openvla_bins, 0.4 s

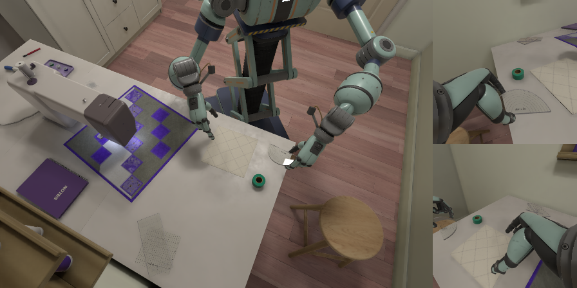R -11 -68 800, 47 46 75, -13 88 -46, 56, tips 15 -1 125, 15 96 126, 6 44 74, -10 40 66. L 271 58 812, -33 32 88, 39 -81 44, 33, tips 15 -12 124, 15 -76 125, 6 -44 63, -10 -41 57. Camera 794, 0 -46 -89

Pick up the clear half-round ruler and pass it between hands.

148 143 119 127 132 130 125 128 135 129 128 122 128 128 128 126 128 129 126 74 101 122 129 106 103 50 128 128 128 128 128 128 128 128 128 128 128 128
